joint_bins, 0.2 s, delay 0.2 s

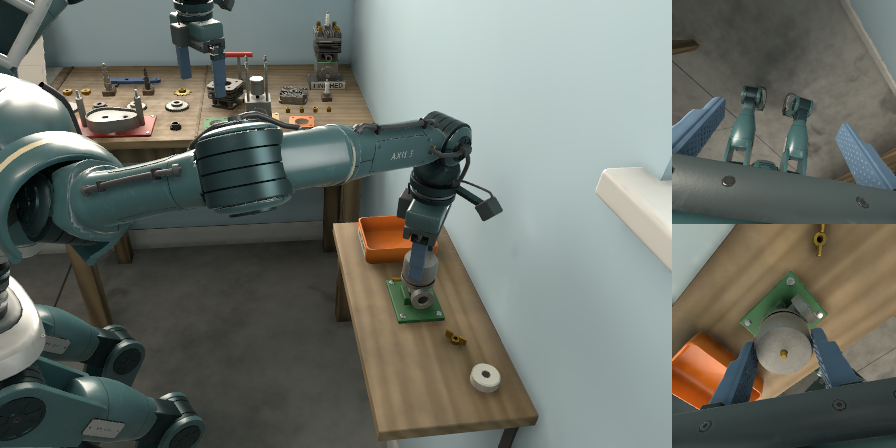R joints -31 122 15 78 122 -78 63, 447 -519 89, -1 0 -100, -91 -41 1, 53. L joints 122 16 -93 87 -59 98 -108, 416 22 220, 0 0 -100, 0 -100 0, 110. Torso joints 339. Base. Camera -111 -878 622, 58 57 -59, 72 -69 4

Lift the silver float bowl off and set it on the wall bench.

131 131 130 123 130 121 126 99 128 128 128 128 128 128 128 255 128 128 128 128
